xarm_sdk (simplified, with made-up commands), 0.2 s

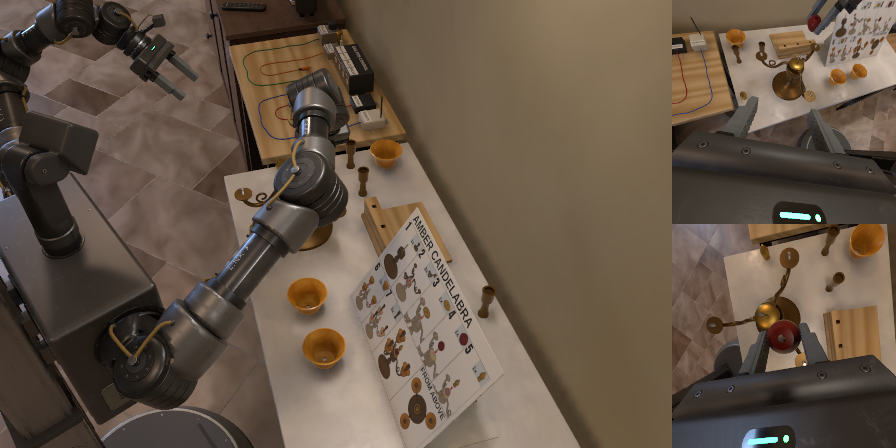R 636 74 281, 15 41 -90, 94 -34 0, 42. L 477 375 378, 46 -58 -67, -79 -62 0, 70. Base. Camera -23 -842 1215, 42 55 -72, 79 -62 -1
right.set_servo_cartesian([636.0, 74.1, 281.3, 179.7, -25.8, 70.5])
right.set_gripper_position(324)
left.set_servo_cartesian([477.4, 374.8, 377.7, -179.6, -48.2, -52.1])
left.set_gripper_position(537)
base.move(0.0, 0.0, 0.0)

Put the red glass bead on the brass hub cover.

right.set_servo_cartesian([620.8, 111.4, 277.1, 179.7, -25.8, 72.0])
right.set_gripper_position(265)
left.set_servo_cartesian([477.2, 375.0, 377.7, -179.6, -48.2, -52.1])
base.move(0.2, 0.0, 0.0)
